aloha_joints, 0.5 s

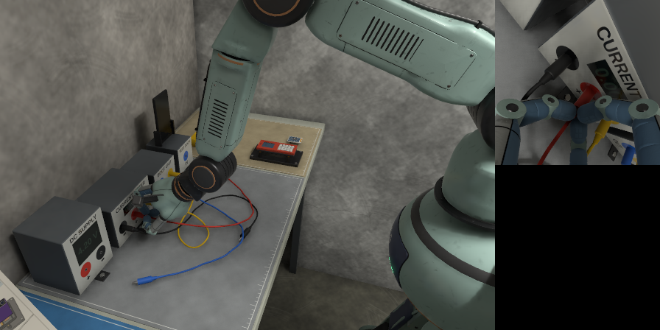R joints -3 57 105 10 -32 57, 634 14 43, 71 -5 -70, 28 -90 35, 4, tips 0 -10 132, 8 4 129, -8 6 132. Torso joints 316. Base. Camera 209 597 625, 25 -80 -54, -95 -30 0
[-0.055, 0.996, 1.831, 0.174, -0.565, 1.002, 0.03, 0.000, -0.010, 0.132, 0.008, 0.004, 0.129, -0.008, 0.006, 0.132, 0.316, 0.000, 0.000, 0.000]

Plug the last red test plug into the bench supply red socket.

[0.025, 0.872, 1.969, 0.322, -0.511, 0.917, 0.17, 0.000, -0.020, 0.133, 0.017, 0.010, 0.133, -0.017, 0.010, 0.133, 0.316, 0.000, 0.000, 0.000]
